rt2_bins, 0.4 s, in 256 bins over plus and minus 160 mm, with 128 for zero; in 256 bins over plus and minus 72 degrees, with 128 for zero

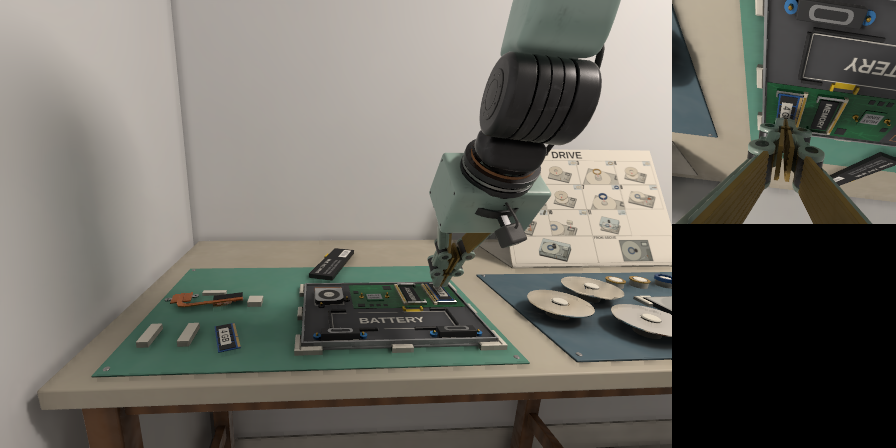R 552 -503 52, 0 -58 -82, 100 0 0, 0. Base. Camera 781 57 288, -7 -97 -25, -100 6 1

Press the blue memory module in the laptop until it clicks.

0 128 128 124 128 128 128 255 128 128 128
